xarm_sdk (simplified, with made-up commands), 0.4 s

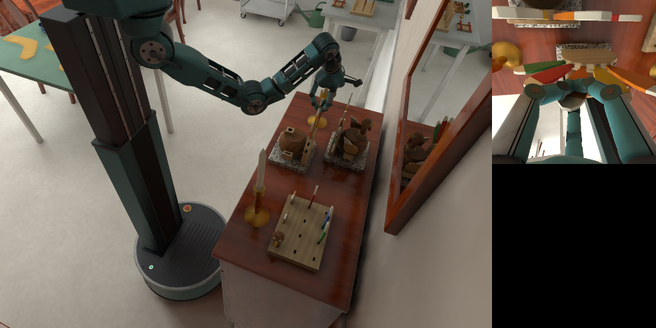R 520 299 218, 0 -12 -99, -52 -85 10, 0, tips 0 -6 151, 5 3 152, -11 7 153. Base. Camera 565 -610 899, -22 62 -76, 93 37 3
arm.set_servo_cartesian([519.8, 299.5, 217.9, 174.0, -3.3, -31.0])
arm.set_gripper_position(1)
arm.move_thumb(0.0, -5.9, 151.2)
arm.move_index(5.3, 3.1, 151.5)
arm.move_middle(-11.4, 6.6, 152.6)
base.move(0.0, 0.0, 0.0)

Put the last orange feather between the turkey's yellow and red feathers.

arm.set_servo_cartesian([520.8, 296.6, 208.3, 174.0, -3.3, -31.0])
arm.set_gripper_position(214)
arm.move_thumb(0.0, 20.7, 131.8)
arm.move_index(-27.8, -15.8, 119.6)
arm.move_middle(24.9, -14.3, 120.3)
